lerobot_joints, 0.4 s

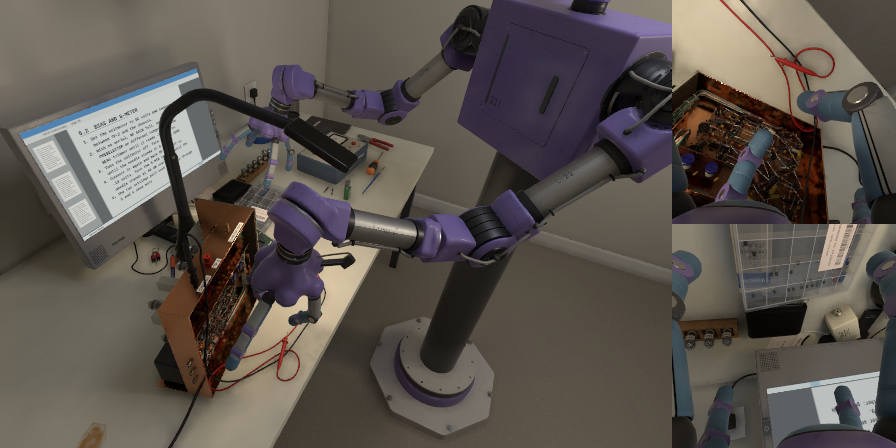R joints 10 37 106 69 -112 44, 597 -455 911, 37 -7 -93, 93 4 37, 195, tips 0 -110 179, 110 0 179, 0 110 179, -109 0 179. L joints 36 -12 77 48 -135 5, 690 118 908, 11 -13 -98, -61 77 -17, 45, tips 0 32 179, 146 0 158, 0 -32 179, -146 0 157. Camera 806 575 1526, -34 -69 -64, -92 39 7
{"right_j1.pos": 9.8, "right_j2.pos": 37.1, "right_j3.pos": 106.3, "right_j4.pos": 68.6, "right_j5.pos": -112.0, "right_j6.pos": 43.6, "right_grip.pos": 100, "right_thumb_x.pos": 0.0, "right_thumb_y.pos": -109.7, "right_thumb_z.pos": 178.9, "right_index_x.pos": 109.5, "right_index_y.pos": 0.0, "right_index_z.pos": 178.9, "right_middle_x.pos": 0.0, "right_middle_y.pos": 109.5, "right_middle_z.pos": 178.9, "right_ring_x.pos": -109.5, "right_ring_y.pos": 0.0, "right_ring_z.pos": 178.9, "left_j1.pos": 36.4, "left_j2.pos": -12.1, "left_j3.pos": 76.8, "left_j4.pos": 47.6, "left_j5.pos": -135.2, "left_j6.pos": 4.8, "left_grip.pos": 23, "left_thumb_x.pos": 0.0, "left_thumb_y.pos": 32.0, "left_thumb_z.pos": 179.0, "left_index_x.pos": 145.7, "left_index_y.pos": 0.0, "left_index_z.pos": 157.8, "left_middle_x.pos": -0.3, "left_middle_y.pos": -32.1, "left_middle_z.pos": 178.7, "left_ring_x.pos": -145.7, "left_ring_y.pos": 0.0, "left_ring_z.pos": 157.2}

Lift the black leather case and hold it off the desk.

{"right_j1.pos": 27.4, "right_j2.pos": 26.6, "right_j3.pos": 80.3, "right_j4.pos": 84.8, "right_j5.pos": -141.8, "right_j6.pos": 50.4, "right_grip.pos": 100, "right_thumb_x.pos": 0.0, "right_thumb_y.pos": -109.6, "right_thumb_z.pos": 178.9, "right_index_x.pos": 109.3, "right_index_y.pos": 0.0, "right_index_z.pos": 179.0, "right_middle_x.pos": 0.0, "right_middle_y.pos": 109.3, "right_middle_z.pos": 179.0, "right_ring_x.pos": -109.4, "right_ring_y.pos": 0.0, "right_ring_z.pos": 179.0, "left_j1.pos": 36.3, "left_j2.pos": -12.0, "left_j3.pos": 76.8, "left_j4.pos": 47.9, "left_j5.pos": -135.3, "left_j6.pos": 4.9, "left_grip.pos": 23, "left_thumb_x.pos": 0.0, "left_thumb_y.pos": 32.2, "left_thumb_z.pos": 178.9, "left_index_x.pos": 146.3, "left_index_y.pos": 0.0, "left_index_z.pos": 157.8, "left_middle_x.pos": -0.3, "left_middle_y.pos": -32.2, "left_middle_z.pos": 178.6, "left_ring_x.pos": -145.8, "left_ring_y.pos": 0.0, "left_ring_z.pos": 157.2}
